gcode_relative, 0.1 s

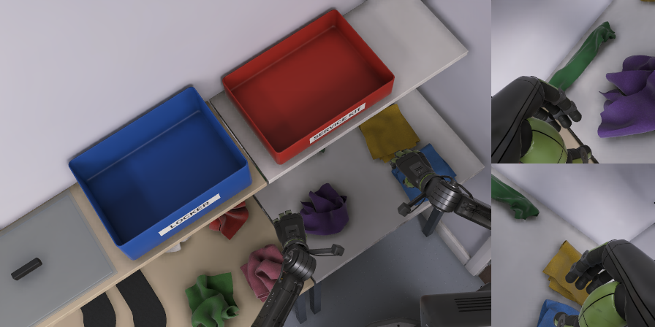R 479 -271 106, 24 -4 -97, 96 -10 24, 37, tips 15 21 125, 21 73 126, 4 73 125, -12 73 122, -28 75 109. L 514 60 96, 15 -6 -99, -90 40 -16, 30, tips 15 -25 125, 21 -69 125, 4 -69 125, -12 -69 121, -27 -72 109. Base. Camera 52 321 1932, 36 -13 -92, -55 -83 -10

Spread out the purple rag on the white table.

T1 G91 G1 X0.0 Y0.0 Z0.0 A0.0 B0.0 C0.0 S36.6
T2 G91 G1 X3.6 Y-3.7 Z-0.9 A0.4 B0.5 C-2.8 S21.4
T2 M100 (little) 0.0 1.6 0.0
